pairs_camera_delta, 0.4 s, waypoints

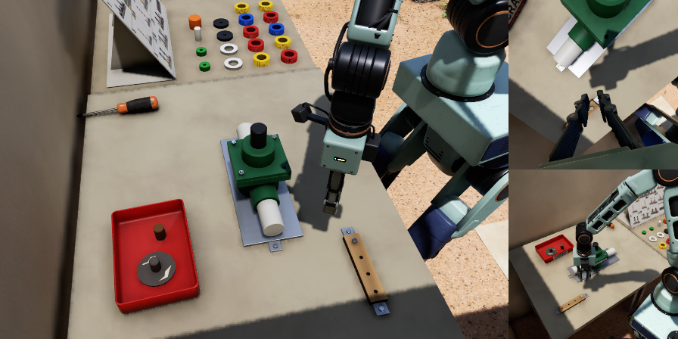R 144 53 790, 0 67 74, 32 -70 64, 21. Base. Camera 717, 1 -67 -74

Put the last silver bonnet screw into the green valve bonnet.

position x=+49 y=+66 z=+15
